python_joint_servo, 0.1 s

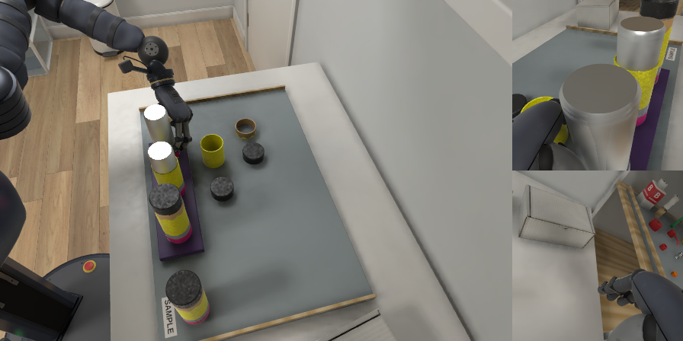R joints 90 57 -68 130 69 -95 68, 465 -197 253, 0 0 -100, 100 0 0, 96, tips 15 -12 123, 21 106 124, 4 106 125, -13 107 122, -28 104 102. L joints 77 118 -102 118 136 -50 -38, 271 401 85, -20 -49 -85, -94 34 3, 53, tips 15 -12 125, 24 -81 125, 7 -81 125, -10 -43 56, -22 -42 51. Torso joints 624. Base. Camera 604 -95 772, -11 56 -83, 98 22 2
right.servo_j([1.574, 0.996, -1.181, 2.264, 1.209, -1.657, 1.186])
right.gripper.move(0.096)
right.move_thumb(0.015, -0.012, 0.123)
right.move_index(0.021, 0.106, 0.124)
right.move_middle(0.004, 0.106, 0.125)
right.move_ring(-0.013, 0.107, 0.122)
right.move_little(-0.028, 0.104, 0.102)
left.servo_j([1.349, 2.065, -1.786, 2.058, 2.373, -0.866, -0.658])
left.gripper.move(0.053)
left.move_thumb(0.015, -0.012, 0.125)
left.move_index(0.024, -0.081, 0.125)
left.move_middle(0.007, -0.081, 0.125)
left.move_ring(-0.010, -0.043, 0.056)
left.move_little(-0.022, -0.042, 0.051)
torso.move(0.624)
base.move(0.000, 0.000, 0.000)

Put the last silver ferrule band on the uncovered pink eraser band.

left.servo_j([1.350, 2.055, -1.812, 2.051, 2.370, -0.845, -0.677])
left.gripper.move(0.039)
left.move_thumb(0.016, -0.026, 0.123)
left.move_index(0.024, -0.072, 0.124)
left.move_middle(0.006, -0.076, 0.124)
left.move_little(-0.021, -0.042, 0.051)
